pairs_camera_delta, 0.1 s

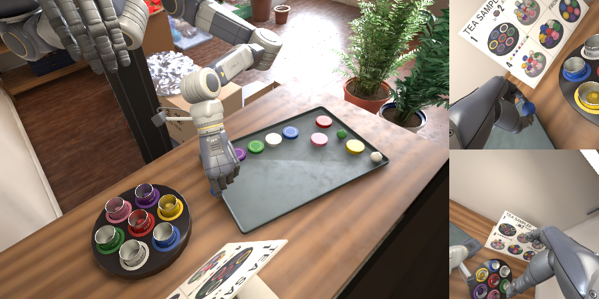R -162 -150 371, 7 68 73, 49 61 -62, 96, tips 15 -12 123, 21 106 124, 4 106 125, -13 107 122, -28 104 102. L -19 90 636, 8 70 71, -27 -67 70, 13, tips 15 -28 124, 16 -67 125, 6 -44 63, -10 -42 56, -22 -42 51. Base. Camera 624, -8 -68 -73

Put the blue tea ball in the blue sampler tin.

R: position x=+0 y=+0 z=+0 rotation rx=+0.0 ry=+0.0 rz=-0.1 | L: position x=-43 y=+25 z=-19 rotation rx=+0.1 ry=+2.7 rz=+3.0 grip=-13 thumb thumb_x=+1 thumb_y=-10 thumb_z=-2 index index_x=+1 index_y=+10 index_z=-2 middle middle_x=+0 middle_y=+0 middle_z=+0 ring ring_x=+0 ring_y=+0 ring_z=+0 little little_x=+0 little_y=+0 little_z=+0 | base forward=+0 left=+0 turn_left=+0.0
